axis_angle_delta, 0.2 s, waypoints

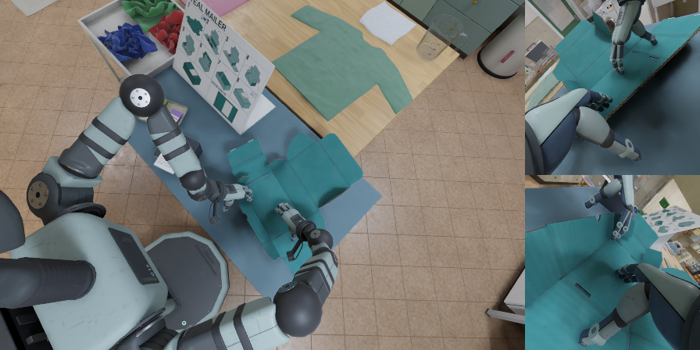R 510 -134 868, -9 5 -99, 16 99 3, 81, tips 14 -20 98, 18 97 99, 4 99 100, -10 99 97. L 417 13 892, -8 -19 -98, -98 18 5, 81, tips 13 10 103, 18 -89 104, 3 -89 106, -11 -90 102. Base. Camera 310 -179 1814, 25 23 -94, 79 -61 6

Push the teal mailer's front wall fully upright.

right position: 0.0 0.0 -1.2; rotation: -0.97 0.22 -0.02 2.7; thumb: 0.0 0.2 0.1; index: 0.0 0.0 0.0; middle: 0.0 0.0 0.0; ring: 0.0 0.0 0.0
left position: 1.2 -3.4 -0.2; rotation: 0.02 0.00 -1.00 6.3; thumb: 0.0 0.0 0.0; index: 0.0 0.0 0.0; middle: 0.0 -0.1 -0.1; ring: 0.0 0.0 0.0
base: 0.0 0.0 0.0
